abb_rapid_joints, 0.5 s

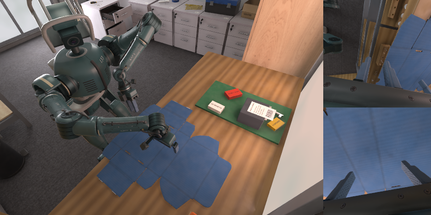R joints 103 19 -109 60 117 -76 -49, 591 -103 864, 1 20 -98, -100 7 1, 110. L joints 127 13 -117 135 79 -56 28, 323 11 847, 37 -14 -92, 92 -6 38, 30. Torso joints 257. Base. Camera 840 -462 1587, -39 55 -74, 85 52 -6
T_ROB_R: MoveAbsJ [103.4,19.1,-109.4,60.3,117.4,-76.5,-49.4], vmax, fine, tool0;
T_ROB_R: g_MoveTo 110.0;
T_ROB_L: MoveAbsJ [127.1,13.2,-117.4,134.5,79.3,-55.5,28.3], vmax, fine, tool0;
T_ROB_L: g_MoveTo 30.1;
Set_torso [256.8];
Set_base [0.0,0.0,0.0];

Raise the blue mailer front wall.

T_ROB_R: MoveAbsJ [101.9,21.3,-111.1,65.4,115.8,-72.0,-45.1], vmax, fine, tool0;
T_ROB_L: MoveAbsJ [123.8,11.9,-121.8,135.4,71.2,-53.7,31.6], vmax, fine, tool0;
Set_base [-0.2,0.1,0.0];
